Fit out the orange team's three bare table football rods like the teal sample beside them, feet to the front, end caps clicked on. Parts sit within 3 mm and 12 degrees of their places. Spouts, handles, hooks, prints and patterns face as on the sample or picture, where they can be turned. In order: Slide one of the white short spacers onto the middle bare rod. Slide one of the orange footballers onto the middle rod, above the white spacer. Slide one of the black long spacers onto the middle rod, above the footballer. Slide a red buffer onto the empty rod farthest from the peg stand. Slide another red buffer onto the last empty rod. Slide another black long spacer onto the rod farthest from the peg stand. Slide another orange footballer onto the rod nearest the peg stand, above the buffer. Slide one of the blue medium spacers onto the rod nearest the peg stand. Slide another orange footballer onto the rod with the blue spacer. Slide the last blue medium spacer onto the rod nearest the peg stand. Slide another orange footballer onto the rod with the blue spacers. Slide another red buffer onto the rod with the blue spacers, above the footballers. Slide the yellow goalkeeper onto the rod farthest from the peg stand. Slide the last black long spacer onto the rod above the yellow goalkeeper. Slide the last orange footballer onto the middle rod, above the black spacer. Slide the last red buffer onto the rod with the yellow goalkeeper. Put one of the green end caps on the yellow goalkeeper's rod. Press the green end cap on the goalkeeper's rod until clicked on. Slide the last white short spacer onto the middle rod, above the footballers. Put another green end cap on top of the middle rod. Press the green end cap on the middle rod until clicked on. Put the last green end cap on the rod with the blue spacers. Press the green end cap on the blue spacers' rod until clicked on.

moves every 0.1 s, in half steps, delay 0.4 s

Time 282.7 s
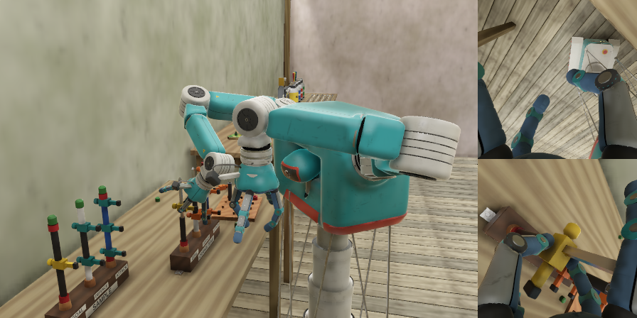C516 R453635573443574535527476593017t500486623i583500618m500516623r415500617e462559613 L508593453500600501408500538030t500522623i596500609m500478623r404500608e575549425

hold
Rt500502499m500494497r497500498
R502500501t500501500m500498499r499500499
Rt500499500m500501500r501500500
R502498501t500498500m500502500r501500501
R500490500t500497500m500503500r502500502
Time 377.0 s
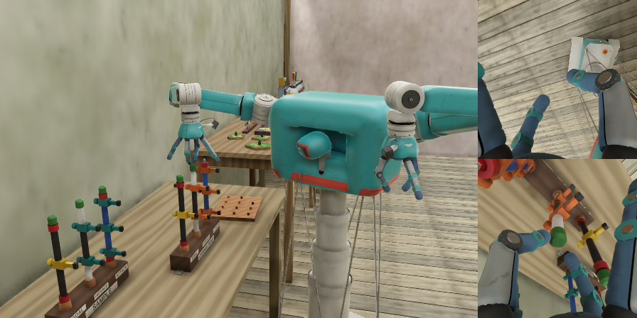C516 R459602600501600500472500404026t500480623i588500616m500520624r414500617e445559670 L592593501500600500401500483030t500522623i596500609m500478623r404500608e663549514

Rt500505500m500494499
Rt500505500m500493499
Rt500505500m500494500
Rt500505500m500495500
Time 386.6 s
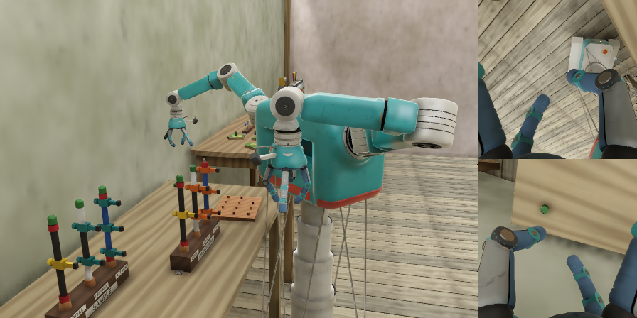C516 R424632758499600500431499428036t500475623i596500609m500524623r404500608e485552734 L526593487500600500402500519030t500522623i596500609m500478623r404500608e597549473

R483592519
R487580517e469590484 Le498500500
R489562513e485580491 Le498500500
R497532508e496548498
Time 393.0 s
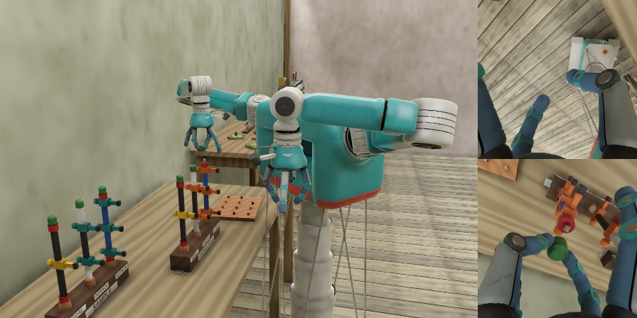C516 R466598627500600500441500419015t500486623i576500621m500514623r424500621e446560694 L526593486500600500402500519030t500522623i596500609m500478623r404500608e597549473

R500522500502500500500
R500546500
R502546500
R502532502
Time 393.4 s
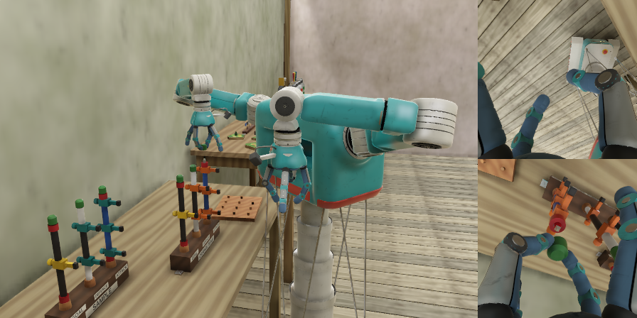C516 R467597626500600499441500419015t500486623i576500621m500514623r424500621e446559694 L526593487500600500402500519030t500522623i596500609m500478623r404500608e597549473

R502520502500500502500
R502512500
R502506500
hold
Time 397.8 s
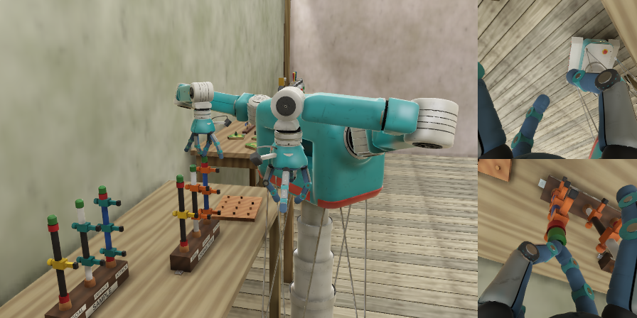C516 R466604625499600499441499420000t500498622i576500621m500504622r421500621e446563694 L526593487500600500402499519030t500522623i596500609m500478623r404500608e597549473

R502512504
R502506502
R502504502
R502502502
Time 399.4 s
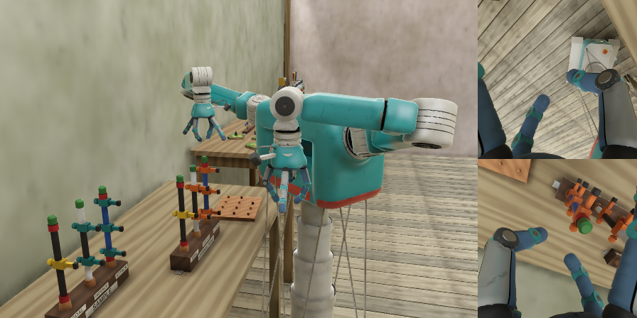C516 R466590641500600499441499419042t500472623i593500611m500527623r408500612e459553714 L526593487500600500402500519030t500522623i596500609m500478623r404500608e597549473

R500498502
hold
hold
hold
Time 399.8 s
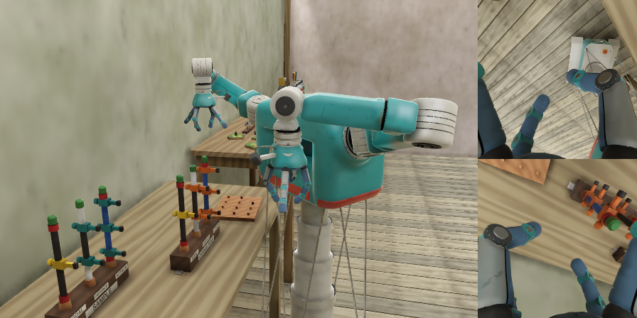C516 R466585651500600499441499419050t500469623i596500609m500532623r407500611e468550722 L526593487500600500402500519030t500522623i596500609m500478623r404500608e597549473

hold
hold
hold
hold
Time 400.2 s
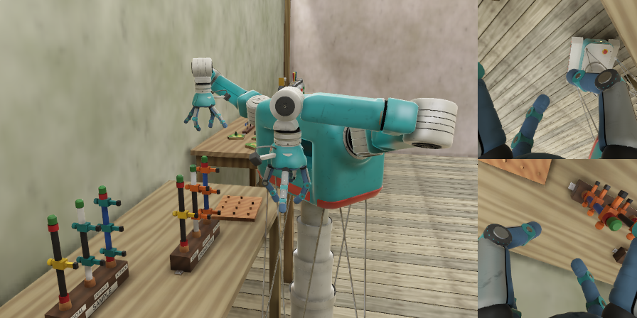C516 R466585652500600499441500419050t500469623i596500608m500532623r407500611e468550722 L526593487500600500402500519030t500522623i596500609m500478623r404500608e597549473

R500498500
hold
hold
hold
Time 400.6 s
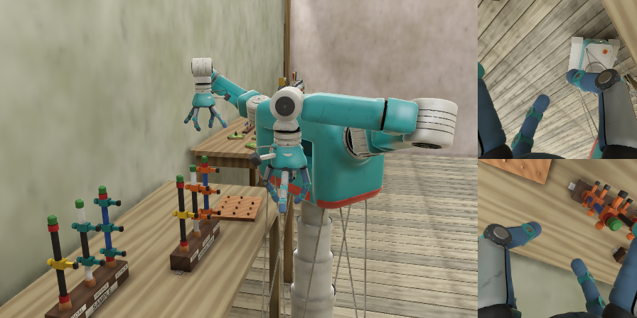C516 R466585652500600499441500419050t500469623i596500608m500532623r407500611e468550722 L526593487500600500402500519030t500522623i596500609m500478623r404500608e597549473

hold
hold
hold
hold
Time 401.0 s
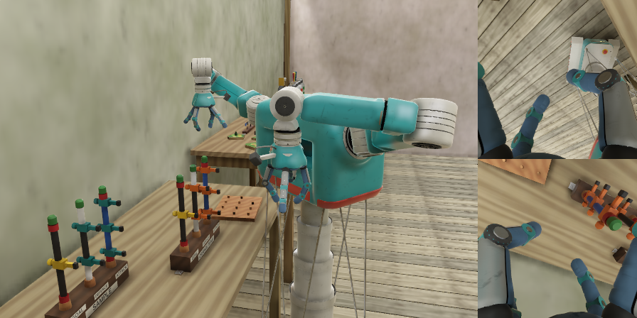C516 R466585651500600499441500419050t500469623i596500608m500532623r407500611e468550722 L526593487500600500402500519030t500522623i596500609m500478623r404500608e597549473

hold
hold
hold
hold
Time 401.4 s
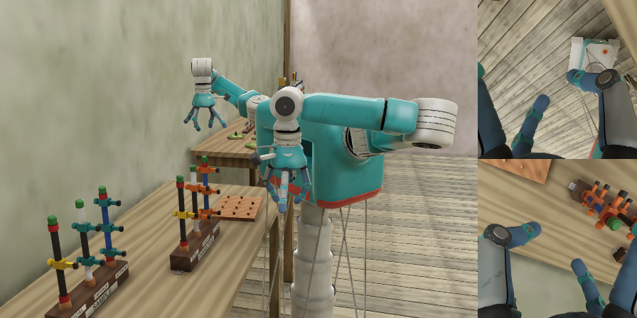C516 R466585651500600499441500419050t500469623i596500608m500532623r407500611e468550722 L526593487500600500402500519030t500522623i596500609m500478623r404500608e597549473

done
